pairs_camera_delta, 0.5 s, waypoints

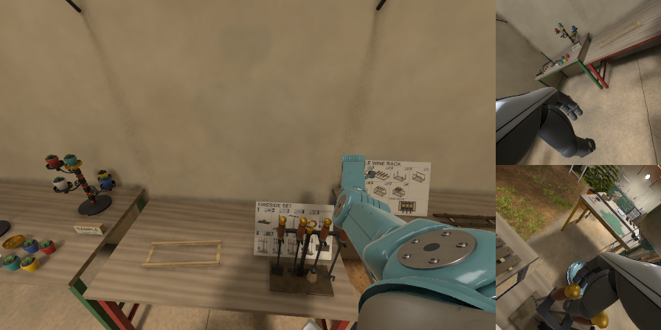R 370 210 743, 0 72 69, 0 69 -72, 35, tips 16 22 125, 22 72 126, 4 71 125. L -371 771 135, 0 84 54, 65 41 -64, 49, tips 15 -15 124, 21 -79 126, 4 -79 125. Base. Head -41 33. Camera 1655, 0 -84 -54

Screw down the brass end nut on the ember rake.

R: position x=+1 y=-8 z=-2 rotation rx=+0.1 ry=-40.3 rz=-25.8 grip=+1 thumb thumb_x=+0 thumb_y=+0 thumb_z=+0 index index_x=+0 index_y=+0 index_z=+0 middle middle_x=+0 middle_y=+0 middle_z=+0 | L: thumb thumb_x=+0 thumb_y=+1 thumb_z=+0 index index_x=+0 index_y=+0 index_z=+0 middle middle_x=+0 middle_y=+0 middle_z=+0 | head pan=+0.1 tilt=+0.0
